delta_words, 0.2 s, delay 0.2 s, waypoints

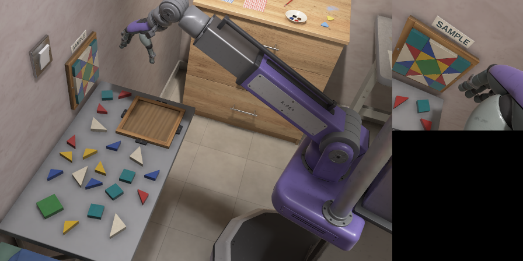R -89 805 1062, 0 100 0, -85 0 53, 93, tips 15 -10 122, 21 103 119, 4 105 123, -13 105 119, -28 101 98. Base. Camera 1071, 9 73 68, 99 -12 0

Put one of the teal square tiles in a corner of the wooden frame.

R right 1 up 1 B451485500
